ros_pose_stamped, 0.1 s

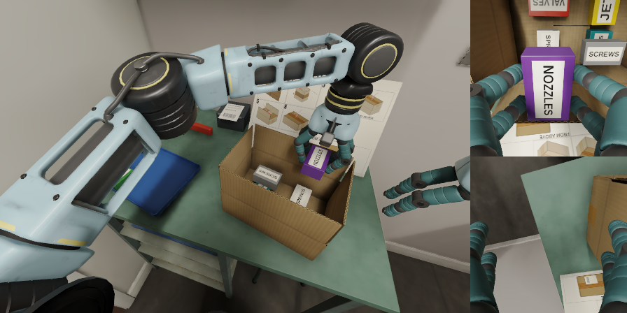R 353 -232 239, 0 0 -100, 23 97 0, 112, tips 18 -66 131, 19 66 131, -19 66 131, -19 -66 131. L 479 -61 196, 0 1 -100, 23 97 1, 40, tips 19 28 131, 19 -29 131, -19 -29 131, -19 28 131. Base. Head 18 46. Camera 131 22 513, 66 22 -71, 31 -95 0
right_pose: {position: {x: 0.3534, y: -0.2318, z: 0.2387}, orientation: {x: -0.114, y: -0.993, z: 0.001, w: 0.000}}
right_gripper: {position: 0.1117}
right_thumb: {thumb_x: 0.0181, thumb_y: -0.0663, thumb_z: 0.1314}
right_index: {index_x: 0.0186, index_y: 0.0659, index_z: 0.1314}
right_middle: {middle_x: -0.0186, middle_y: 0.0660, middle_z: 0.1313}
right_ring: {ring_x: -0.0186, ring_y: -0.0660, ring_z: 0.1314}
left_pose: {position: {x: 0.4786, y: -0.0609, z: 0.1961}, orientation: {x: -0.117, y: -0.993, z: -0.004, w: 0.002}}
left_gripper: {position: 0.0404}
left_thumb: {thumb_x: 0.0187, thumb_y: 0.0277, thumb_z: 0.1306}
left_index: {index_x: 0.0186, index_y: -0.0289, index_z: 0.1309}
left_middle: {middle_x: -0.0186, middle_y: -0.0285, middle_z: 0.1311}
left_ring: {ring_x: -0.0186, ring_y: 0.0281, ring_z: 0.1308}
base: {forward: 0.0000, left: 0.0000, turn_left: 0.000}
head: {pan: 0.317, tilt: 0.795}

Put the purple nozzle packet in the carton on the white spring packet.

right_pose: {position: {x: 0.3535, y: -0.2305, z: 0.2388}, orientation: {x: -0.114, y: -0.993, z: 0.002, w: 0.000}}
right_thumb: {thumb_x: 0.0182, thumb_y: -0.0663, thumb_z: 0.1314}
right_index: {index_x: 0.0186, index_y: 0.0658, index_z: 0.1315}
right_middle: {middle_x: -0.0186, middle_y: 0.0659, middle_z: 0.1313}
right_ring: {ring_x: -0.0186, ring_y: -0.0660, ring_z: 0.1315}
left_pose: {position: {x: 0.4781, y: -0.0625, z: 0.1185}, orientation: {x: -0.117, y: -0.993, z: 0.000, w: 0.001}}
left_gripper: {position: 0.0254}
left_thumb: {thumb_x: 0.0187, thumb_y: 0.0177, thumb_z: 0.1281}
left_index: {index_x: 0.0186, index_y: -0.0124, index_z: 0.1263}
left_middle: {middle_x: -0.0186, middle_y: -0.0121, middle_z: 0.1265}
left_ring: {ring_x: -0.0186, ring_y: 0.0122, ring_z: 0.1262}
base: {forward: 0.0001, left: 0.0002, turn_left: 0.000}
